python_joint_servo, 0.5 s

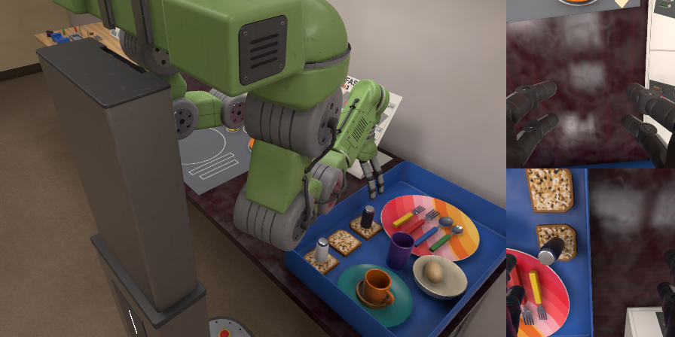R joints -16 -16 75 50 54 -140 -18, 483 -83 149, 0 0 -100, 4 100 0, 126, tips 18 -80 144, 18 79 144, -18 79 144, -18 -79 144. L joints -2 4 61 42 129 135 -59, 565 182 148, 0 0 -100, 99 -17 0, 68, tips 19 42 146, 18 -42 147, -18 -41 147, -18 42 147. Torso joints 771. Base. Camera -289 -533 823, 53 60 -60, 75 -66 0
right.servo_j([-0.283, -0.281, 1.301, 0.881, 0.934, -2.437, -0.312])
right.gripper.move(0.126)
right.move_thumb(0.018, -0.080, 0.144)
right.move_index(0.018, 0.079, 0.144)
right.move_middle(-0.018, 0.079, 0.144)
right.move_ring(-0.018, -0.079, 0.144)
left.servo_j([-0.030, 0.070, 1.061, 0.728, 2.257, 2.360, -1.022])
left.gripper.move(0.068)
left.move_thumb(0.019, 0.042, 0.146)
left.move_index(0.018, -0.042, 0.147)
left.move_middle(-0.018, -0.041, 0.147)
left.move_ring(-0.018, 0.042, 0.147)
torso.move(0.771)
base.move(0.000, 0.000, 0.000)

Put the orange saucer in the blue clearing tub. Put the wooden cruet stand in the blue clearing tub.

right.servo_j([-0.282, -0.285, 1.303, 0.884, 0.935, -2.438, -0.312])
right.move_thumb(0.018, -0.079, 0.144)
left.servo_j([-0.032, 0.070, 1.062, 0.729, 2.257, 2.362, -1.021])
left.move_middle(-0.018, -0.042, 0.147)
base.move(0.035, 0.128, 0.048)
